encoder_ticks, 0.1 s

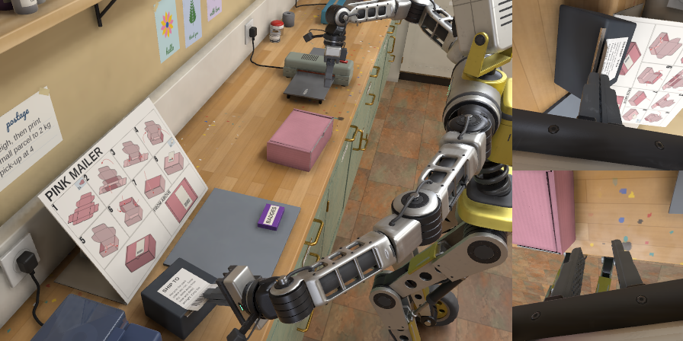R joints 109 44 -103 93 -67 80 -149, 477 -171 142, 0 24 -97, 25 -94 -23, 34. L joints 76 80 -91 29 -20 62 -173, 452 711 95, 83 -17 -54, 53 -11 84, 0. Torso joints 372. Base. Camera 132 1244 862, 31 -74 -60, -92 -39 0
3294,2552,879,3101,1290,2960,356,34,2912,2959,1015,2383,1816,2758,78,0,372,0,0,2048

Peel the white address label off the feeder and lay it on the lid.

3294,2550,879,3100,1291,2961,357,34,2933,2954,1007,2375,1771,2772,101,0,372,0,0,2048
